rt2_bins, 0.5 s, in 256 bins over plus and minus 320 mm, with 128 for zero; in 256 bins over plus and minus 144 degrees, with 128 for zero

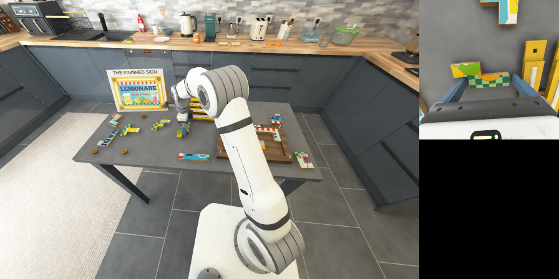R 545 381 18, 0 0 -100, 99 10 0, 105. Base. Head 9 50. Camera -1 162 594, 63 10 -77, 15 -99 0

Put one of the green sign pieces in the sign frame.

0 128 128 128 128 128 128 72 128 128 128 128 128
